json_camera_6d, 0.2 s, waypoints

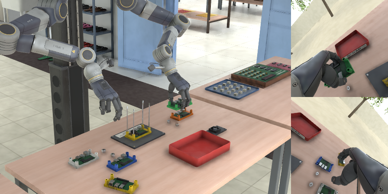R -138 67 1685, -1 93 37, 73 26 -64, 63, tips 15 8 125, 24 85 125, 6 86 125, -10 40 66, -21 39 60. L 144 31 1950, -2 93 37, -73 -26 63, 50, tips 15 -13 124, 24 -79 125, 7 -79 125, -10 -43 56, -22 -41 51. Base. Camera 1686, 1 -93 -37
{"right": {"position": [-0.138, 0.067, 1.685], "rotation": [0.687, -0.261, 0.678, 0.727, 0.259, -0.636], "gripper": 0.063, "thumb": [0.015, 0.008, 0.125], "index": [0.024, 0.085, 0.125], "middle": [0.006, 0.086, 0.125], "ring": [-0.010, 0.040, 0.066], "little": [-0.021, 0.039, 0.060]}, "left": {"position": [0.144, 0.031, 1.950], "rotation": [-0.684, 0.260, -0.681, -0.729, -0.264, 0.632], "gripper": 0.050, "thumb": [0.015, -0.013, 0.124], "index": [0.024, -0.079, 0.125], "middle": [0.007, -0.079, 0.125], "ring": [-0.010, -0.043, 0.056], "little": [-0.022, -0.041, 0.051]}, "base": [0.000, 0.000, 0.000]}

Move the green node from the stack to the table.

{"right": {"position": [-0.138, 0.067, 1.685], "rotation": [0.687, -0.262, 0.678, 0.727, 0.260, -0.636], "gripper": 0.063, "thumb": [0.015, 0.008, 0.125], "index": [0.024, 0.085, 0.125], "middle": [0.006, 0.086, 0.125], "ring": [-0.010, 0.040, 0.066], "little": [-0.021, 0.039, 0.060]}, "left": {"position": [0.171, 0.071, 1.975], "rotation": [-0.684, 0.260, -0.682, -0.730, -0.261, 0.632], "gripper": 0.036, "thumb": [0.016, -0.040, 0.119], "index": [0.023, -0.064, 0.123], "middle": [0.006, -0.065, 0.122], "ring": [-0.010, -0.043, 0.056], "little": [-0.021, -0.041, 0.051]}, "base": [0.000, 0.000, 0.000]}
